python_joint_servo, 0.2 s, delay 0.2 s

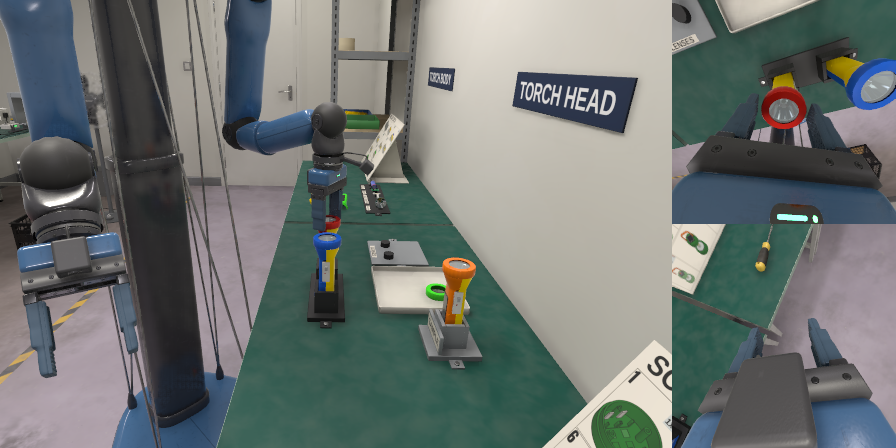R joints 14 -6 113 1 -65 -1, 529 -327 220, 65 -16 -74, -23 -97 0, 66. L joints 3 -19 126 0 -108 -164, 312 226 173, 0 0 -100, 32 -95 0, 68. Torso joints 828. Base. Camera 969 -407 511, -66 66 -36, 70 71 2
right.servo_j([0.246, -0.105, 1.975, 0.009, -1.137, -0.011])
right.gripper.move(0.066)
left.servo_j([0.046, -0.328, 2.203, -0.001, -1.876, -2.864])
left.gripper.move(0.068)
torso.move(0.828)
base.move(0.000, 0.000, 0.000)

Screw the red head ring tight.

left.servo_j([0.047, -0.316, 2.267, -0.005, -1.945, -2.868])
